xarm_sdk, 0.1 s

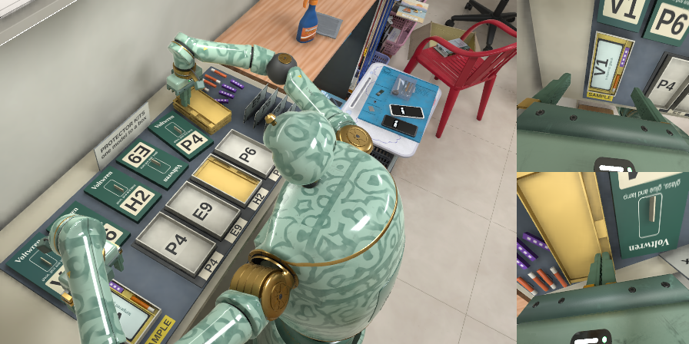R 683 -249 877, 0 0 -100, 17 99 0, 1. L 432 402 978, -1 1 -100, 0 -100 -1, 110. Base. Camera 31 617 1898, 24 -58 -78, -86 -50 11
right.set_servo_cartesian([683.4, -248.8, 876.9, 179.9, -0.1, 170.3])
right.set_gripper_position(10)
left.set_servo_cartesian([432.1, 401.7, 977.8, -179.7, 0.6, 0.0])
left.set_gripper_position(850)
base.move(0.0, 0.0, 0.0)

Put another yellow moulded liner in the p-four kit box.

right.set_servo_cartesian([681.6, -246.8, 895.1, 180.0, -0.2, 170.8])
right.set_gripper_position(2)
left.set_servo_cartesian([432.1, 401.7, 977.9, -179.7, 0.5, 0.0])
base.move(0.2, 0.2, 0.0)
